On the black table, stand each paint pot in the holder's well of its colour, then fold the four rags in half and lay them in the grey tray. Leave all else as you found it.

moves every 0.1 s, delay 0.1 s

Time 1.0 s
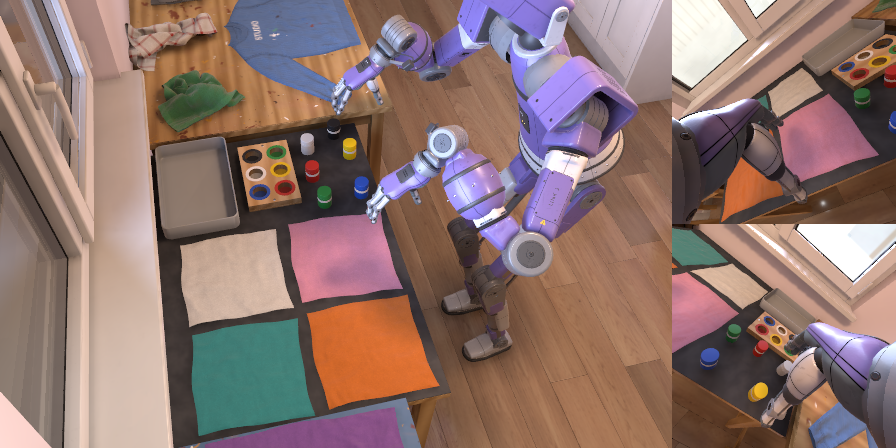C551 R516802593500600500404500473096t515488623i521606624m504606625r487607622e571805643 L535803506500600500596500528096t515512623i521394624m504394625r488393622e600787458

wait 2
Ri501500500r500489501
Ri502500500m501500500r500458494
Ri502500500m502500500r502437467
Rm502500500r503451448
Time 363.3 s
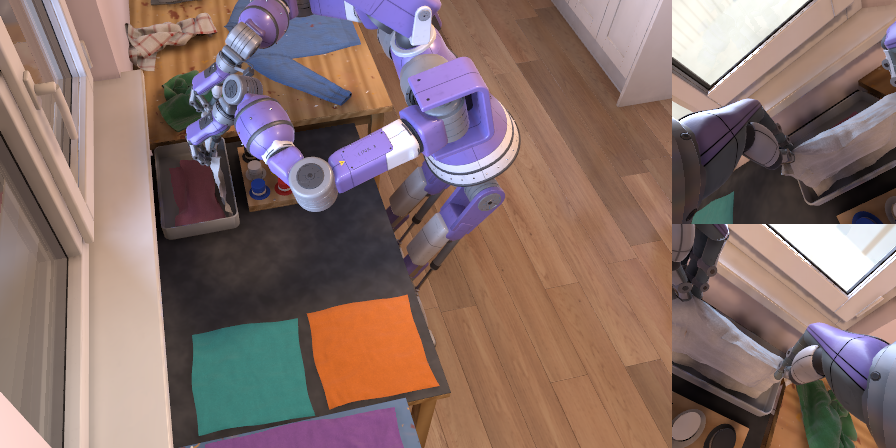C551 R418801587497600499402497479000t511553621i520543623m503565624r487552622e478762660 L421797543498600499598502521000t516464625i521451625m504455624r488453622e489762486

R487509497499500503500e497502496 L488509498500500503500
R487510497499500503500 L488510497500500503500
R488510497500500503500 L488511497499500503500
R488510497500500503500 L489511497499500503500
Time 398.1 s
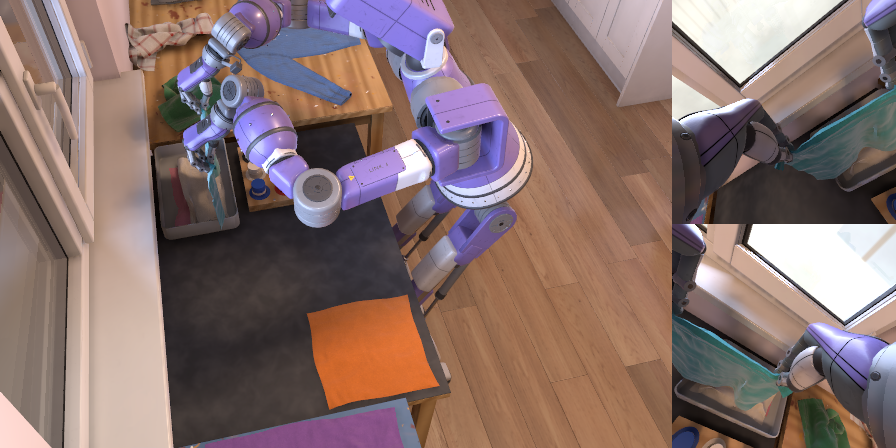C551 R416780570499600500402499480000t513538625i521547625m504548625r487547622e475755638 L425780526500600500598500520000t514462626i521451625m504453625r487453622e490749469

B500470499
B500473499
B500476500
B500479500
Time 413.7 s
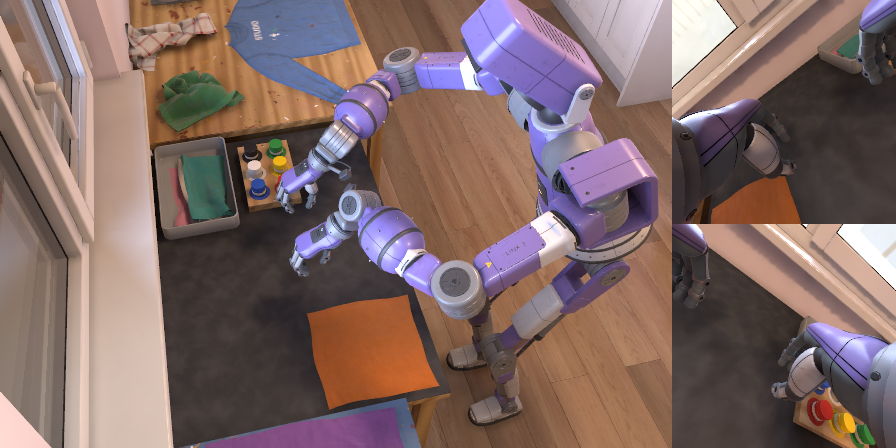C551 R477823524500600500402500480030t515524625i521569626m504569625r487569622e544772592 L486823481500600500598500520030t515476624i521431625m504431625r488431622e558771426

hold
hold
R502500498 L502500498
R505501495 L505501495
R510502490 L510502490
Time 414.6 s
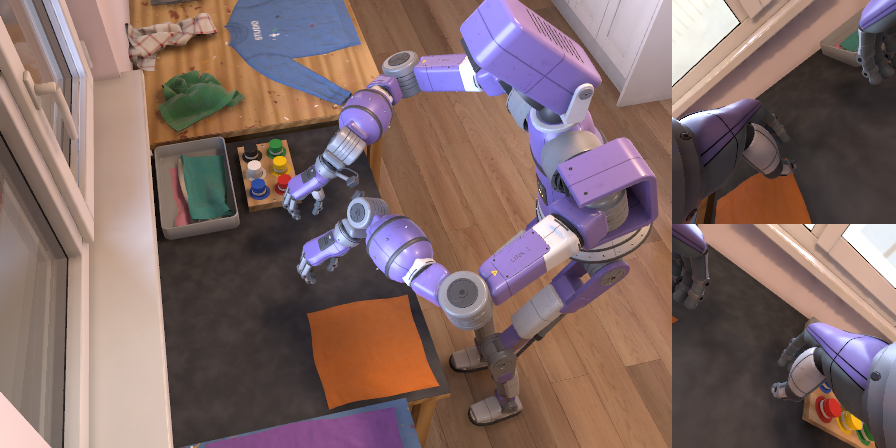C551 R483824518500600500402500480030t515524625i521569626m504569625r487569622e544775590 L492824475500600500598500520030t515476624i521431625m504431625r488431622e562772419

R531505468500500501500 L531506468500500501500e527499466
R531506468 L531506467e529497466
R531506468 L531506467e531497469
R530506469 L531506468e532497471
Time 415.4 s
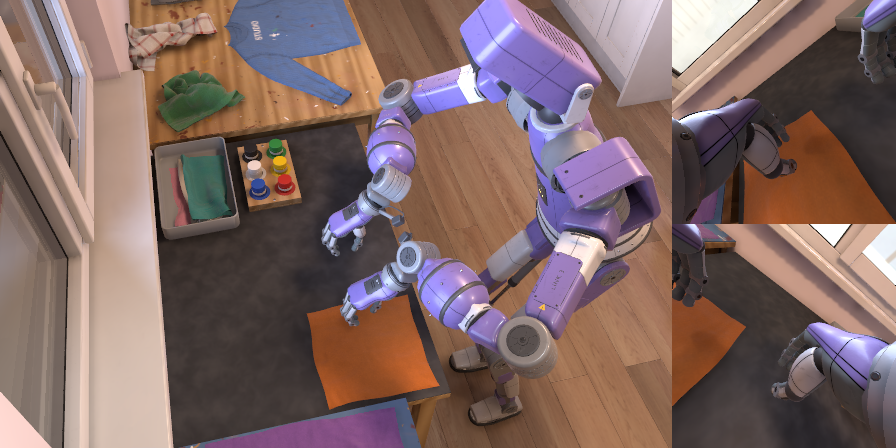C551 R509829491499600500402499480030t515524625i521569626m504569625r487569622e543787571 L518829447498600500598502520030t515476624i521431625m504431625r488431622e591769391

R531506468 L531506467
R531506467e503512466 L532506467
R531506468e503511467 L531506468
R529505471e505510468 L528505470
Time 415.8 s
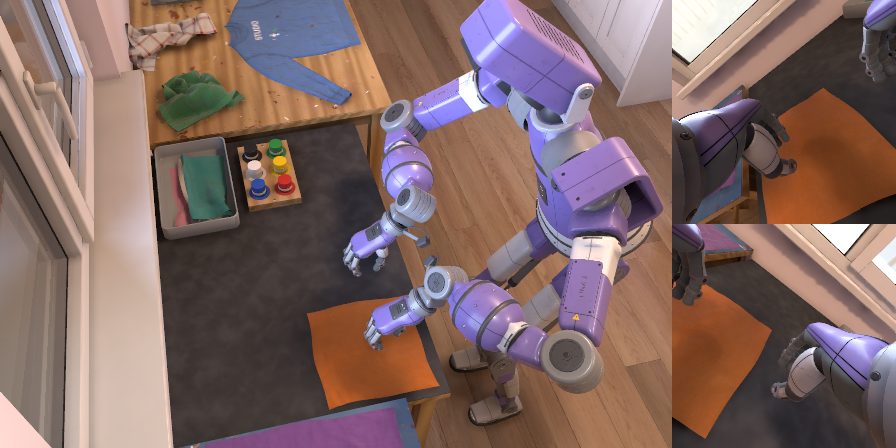C551 R520832480498600500402498479030t515524625i521569626m504569625r487569622e543791561 L529832435498600500598502520030t515476624i521431625m504431625r488431622e604766385

R527506473e507510470 L527505473499499500500
R521504478500500501500e507507475 L522504477
R516503483e506505481 L517504482500500500500
R511502488e504503487 L511503487
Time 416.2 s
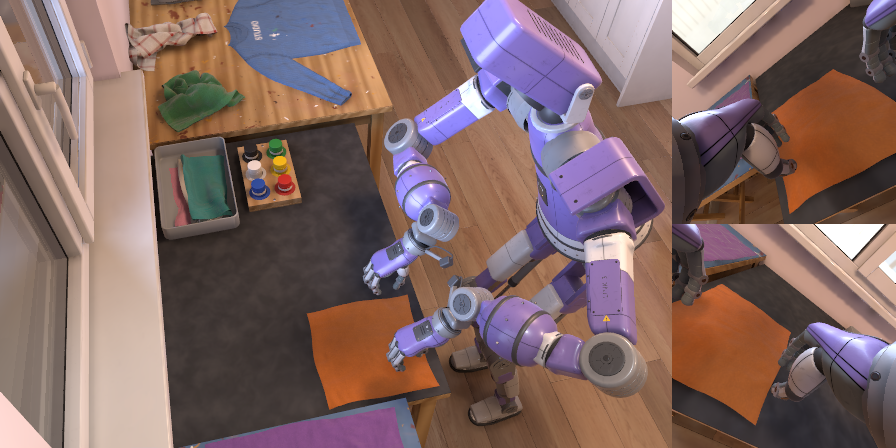C551 R531834468497600500402497479030t515524625i521569626m504569625r487569622e546795547 L541834423498600499598503521030t515476624i521431625m504431625r488431622e620758380

R507501493 L507502493
R504501497 L503501497
hold
hold
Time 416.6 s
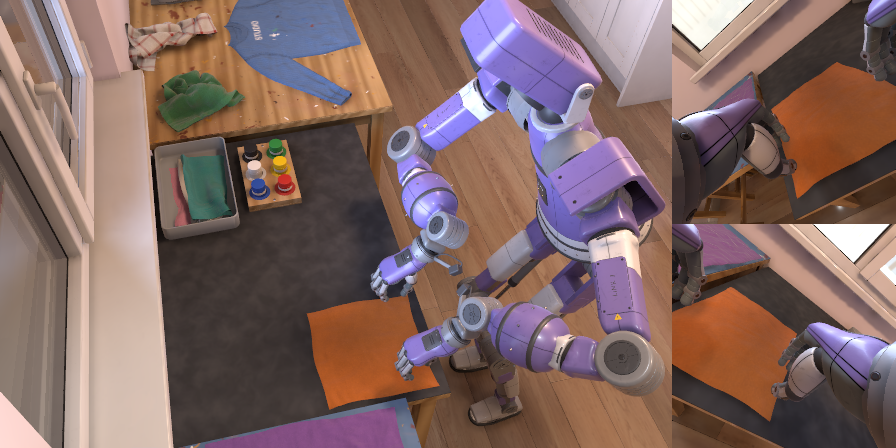C551 R534834465497600500402497479030t515524625i521569626m504569625r487569622e547796545 L544834420498600499598502521030t515476624i521431625m504431625r488431622e622757380

L500500500
Lt498511500i500507500m500507500r500507500
Lt497520500i501508500m500509501r499509501
Li501508500m500509501r500510500
Li500508500m500509499r500508500
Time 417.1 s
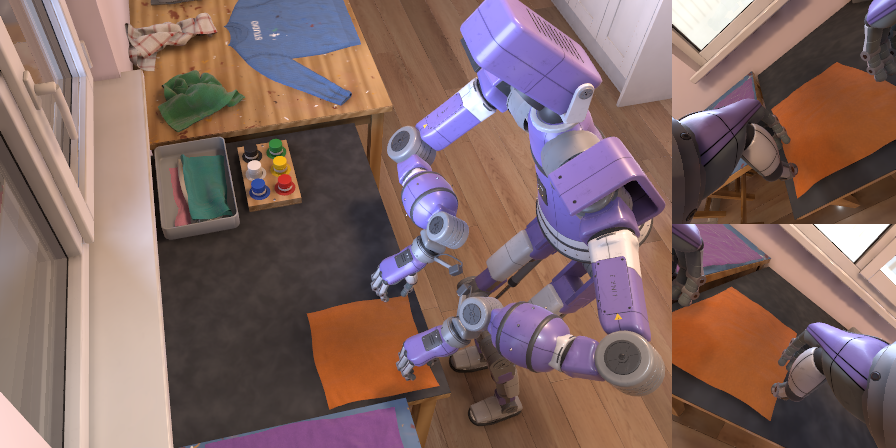C551 R534834465497600500402497479030t515524625i521569626m504569625r487569622e547796545 L544834420498600499598502521037t513489624i521437625m504438626r487438622e622757380

Li499508500
Li499505500
Lm500501500
hold
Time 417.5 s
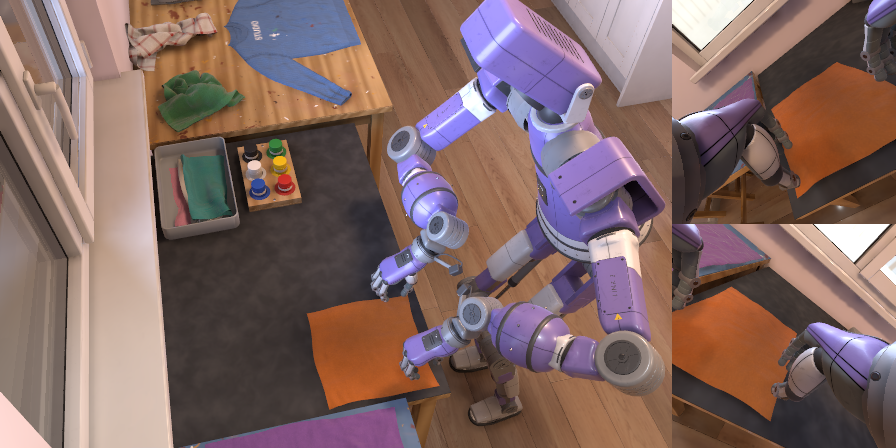C551 R534834465497600500402497479030t515524625i521569626m504569625r487569622e547796545 L544834420498600499598502521035t512496624i521445625m504445625r487444622e622757380

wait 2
Rt499492500i500493500m500492500r500493500
Rt497480499i500492500m500491501r500490500
Ri500492500m500491501r500490500
Ri500492500m500492500r500493499
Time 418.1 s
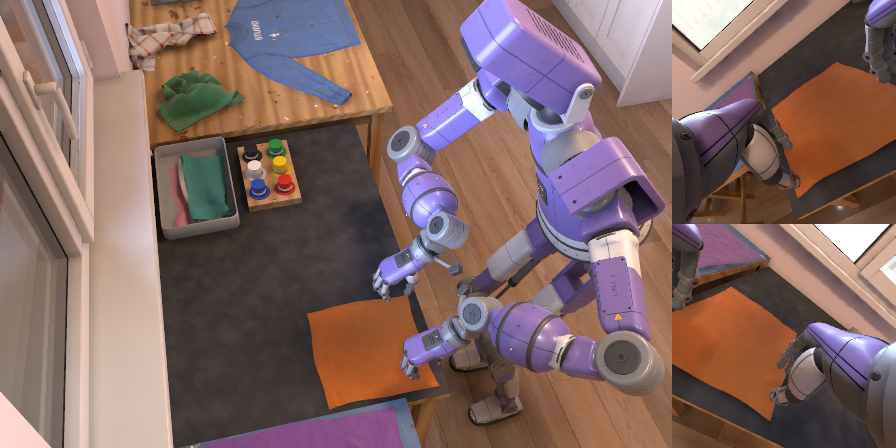C551 R534834465497600500402497479035t513512625i521563626m504561626r487562622e547796545 L544834420498600499598502521035t512496624i521445625m504445625r487444622e622757380

Ri500493500m500494499
Rt500499500
hold
hold
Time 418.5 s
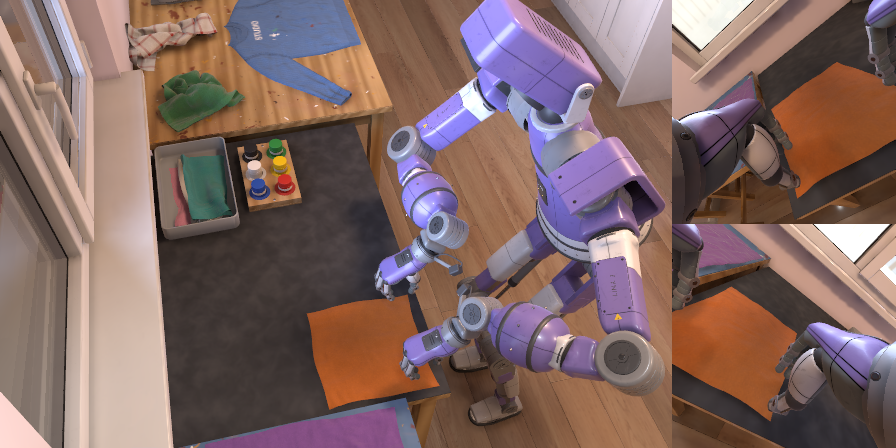C551 R534834465497600500402497479035t512505624i521555626m504554625r487557621e547796545 L544834420498600499598502521035t512496624i521445625m504445625r487444622e622757380

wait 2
R500502500 L500501500
R500504500 L500503500
R501507500 L501507500
R502510500 L501510500
R502514500 L502514500
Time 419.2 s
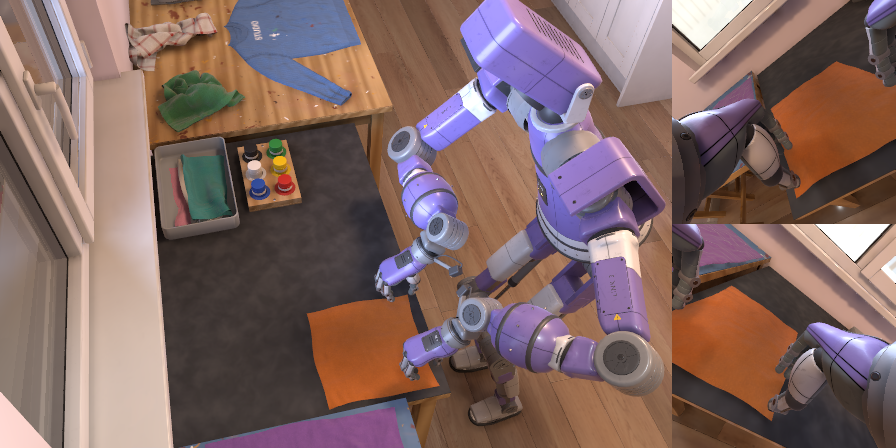C551 R534836465497600500402497479035t512505624i521555626m504554625r487557621e548797545 L544836420498600499598502521035t512496624i521445625m504445625r487444622e622758380

R502517500 L502516499
R502518500 L502518499
R502518500 L501518500
R502515500 L500516500
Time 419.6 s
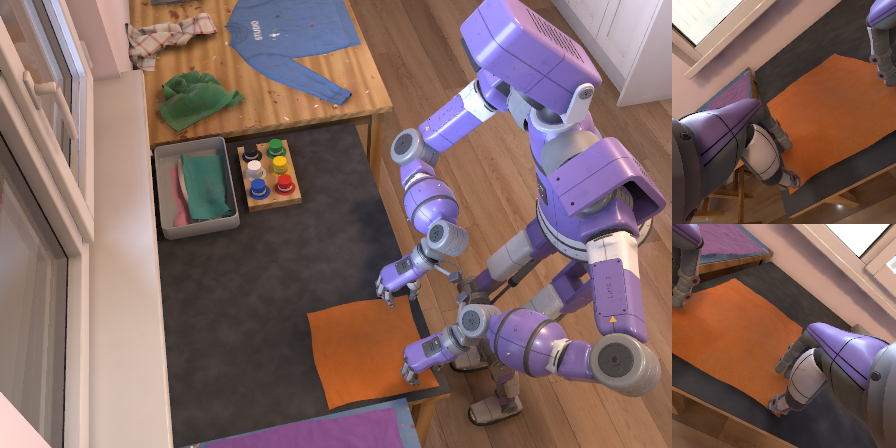C551 R535842465497600500402497479035t512505624i521555626m504554625r487557621e550799545 L545842420498600499598502521035t512496624i521445625m504445625r487444622e621760380

R501512500 L500512500
R500509500e500500500 L500508500
R500506500 L500505500
L500503500
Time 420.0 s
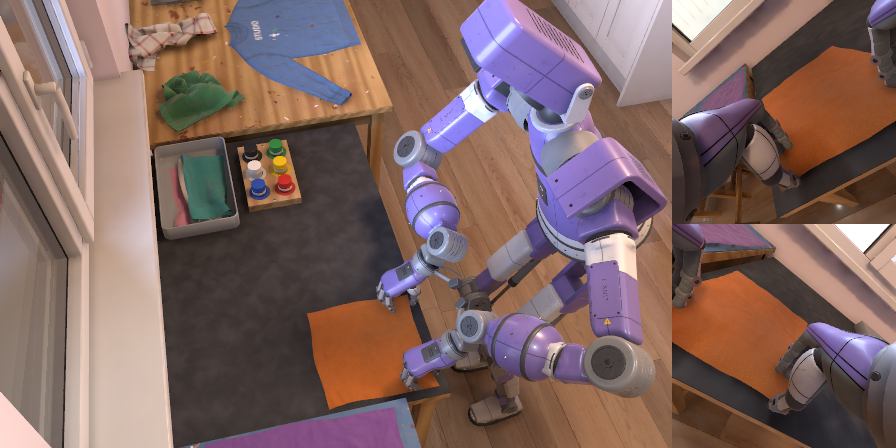C551 R536847465497600500402497479035t512505624i521555626m504554625r487557621e551800546 L544847420498600499598502521035t512496624i521445625m504445625r487444622e620763381

hold
R500500500
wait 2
R500501500 L500501500
R500502500 L500502500
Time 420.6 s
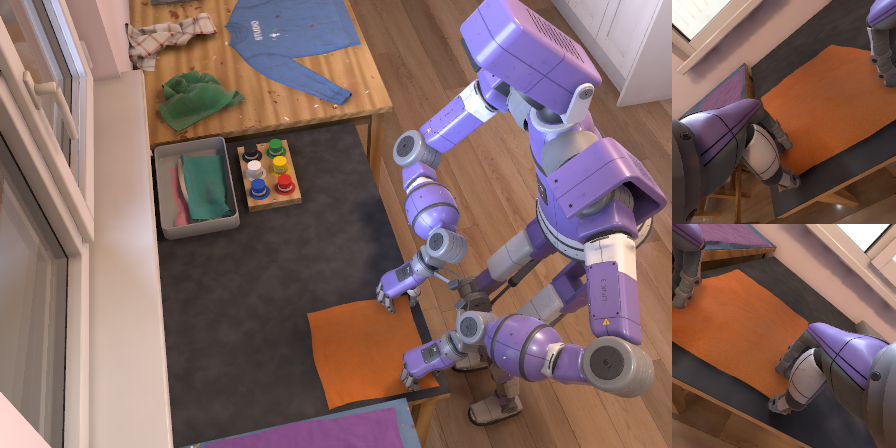C551 R535848465497600500402497479035t512505624i521555626m504554625r487557621e551800546 L544848420498600499598502521035t512496624i521445625m504445625r487444622e620763381

R500503500 L500503500
hold
R500503500500500499500 L500503500
hold
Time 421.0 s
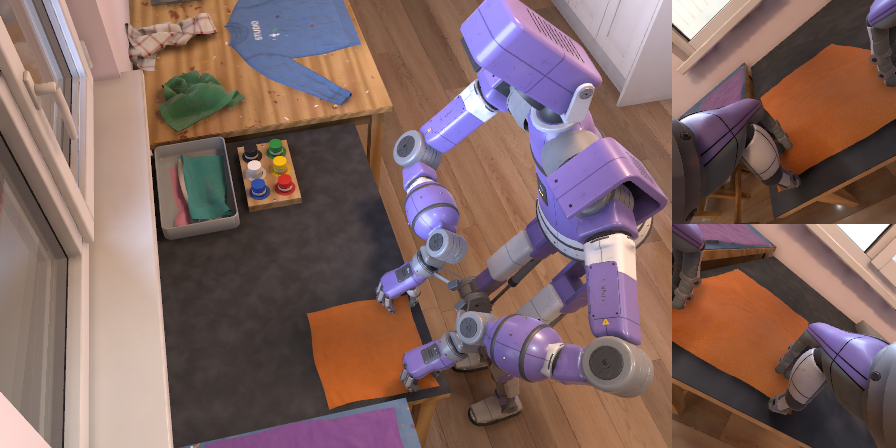C551 R535848465497600499402497479034t512505624i521554625m504554625r487557621e551800546 L544849420498600499598503521035t512496624i521446625m504446625r487444622e619764381

hold
R501502500
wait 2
Lt502483500
Lt503475500
Lt504470499
Lt505470497
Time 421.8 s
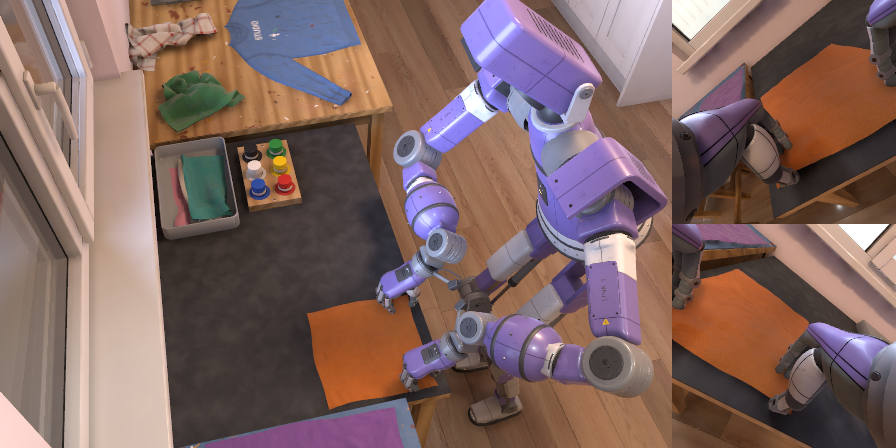C551 R535848465498600499402498479034t512505624i521554626m504554625r487557621e551800546 L545849420498600499598502521028t513488625i521445625m504445625r487444622e619764381

L499503499t506469495
Lt506470492
L500502499t501496499
Lt499506501
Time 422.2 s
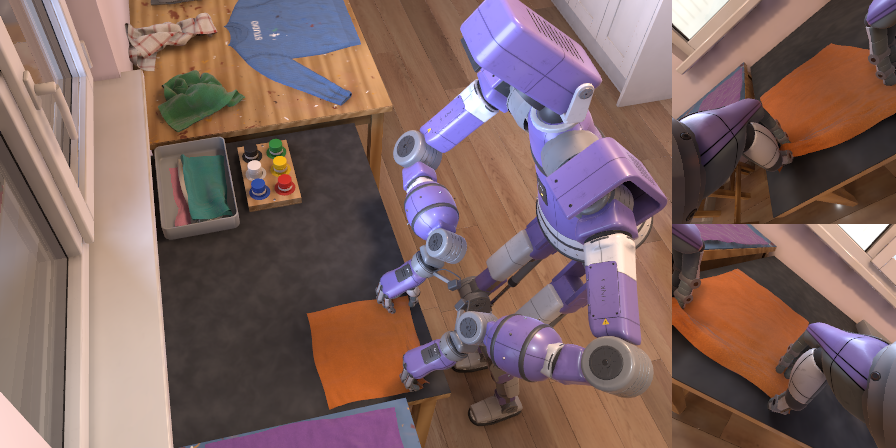C551 R535848465498600499402498479034t512505624i521554626m504554625r487557621e551800546 L545849420498600500598502521000t517460623i521446625m504446625r487444622e619764381

Lt498510501
Lt498509501
Lt499506501
Lt499508501
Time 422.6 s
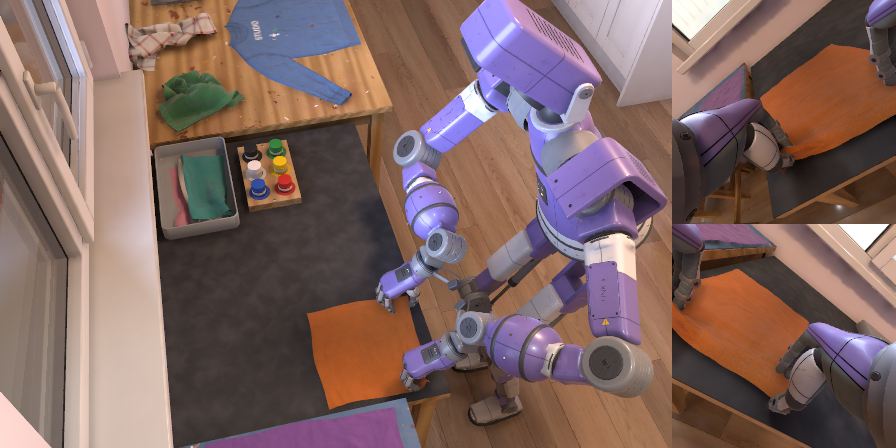C551 R535848465498600499402498479034t512505624i521554625m504554625r487557621e551800546 L544849420498600500598502521006t516467624i521446625m504446625r487444622e619764381

Lt499510501
Rt502516500 Lt499513501
Rt503524500 Lt499513501
Rt503522500 Lt499507501
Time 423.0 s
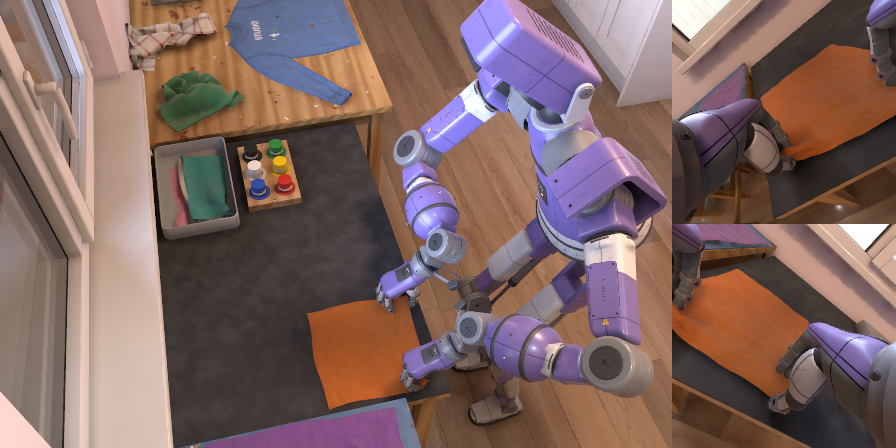C551 R535848465498600499402498479031t513508624i521554625m504554625r487557621e551800546 L544849420498600500598502521011t515472624i521446625m504446625r487444622e619764381

Rt504526498 Lt500500501
Rt504526497 Lt501493500
Rt504526495 Lt502488500
Rt501505499 Lt503486499
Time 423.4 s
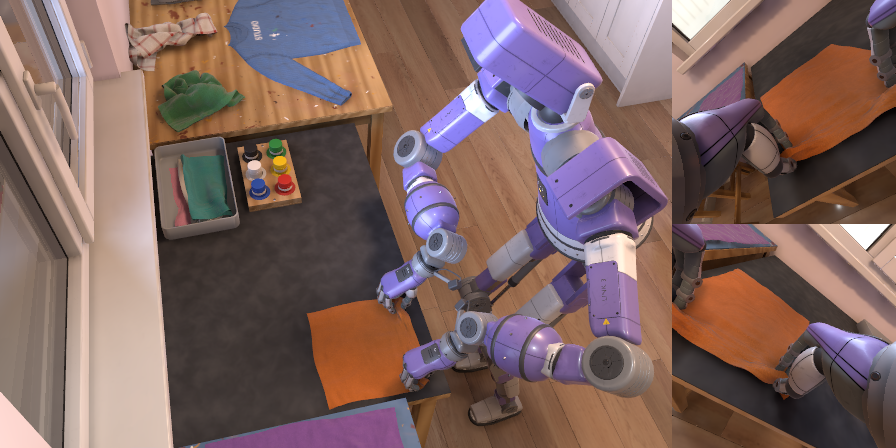C551 R536848465498600499402498479002t516537624i521554625m504554625r487557621e551800546 L545848420498600500598502521014t515475625i521446625m504446625r487444622e619764381

Rt499494500 Lt503486499
Rt499490501 Lt502489499
Rt499490501 Lt501495499
Lt500499499
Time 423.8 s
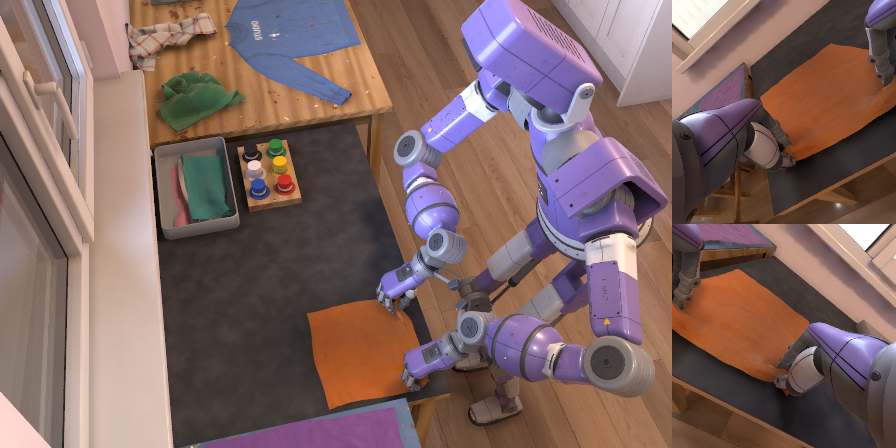C551 R536848465498600499402498479006t516533624i521554626m504554625r487557621e551800546 L545848420498600500598502521009t516469626i521446625m504446625r487444622e620763381

Rt499495500 Lt499504499
Rt499493501 Lt499507498
Rt499503500i500497500m500498500r500498500 Lt499496499i500502500m500503500r500504500
Rt499506500i500495499m500496500r500496500 Lt499492500i500505500m500505500r500506500
